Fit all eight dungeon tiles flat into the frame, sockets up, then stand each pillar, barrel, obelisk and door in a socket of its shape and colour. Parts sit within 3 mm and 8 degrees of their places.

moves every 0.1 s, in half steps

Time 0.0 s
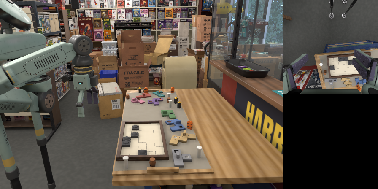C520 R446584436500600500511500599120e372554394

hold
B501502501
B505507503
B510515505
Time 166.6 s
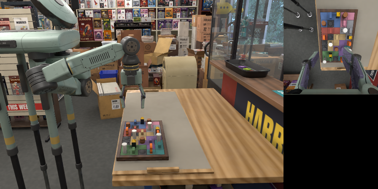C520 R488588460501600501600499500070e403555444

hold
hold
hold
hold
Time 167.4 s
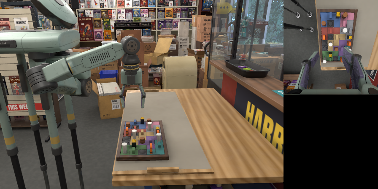C520 R488588460501600500600499500070e403555444

done
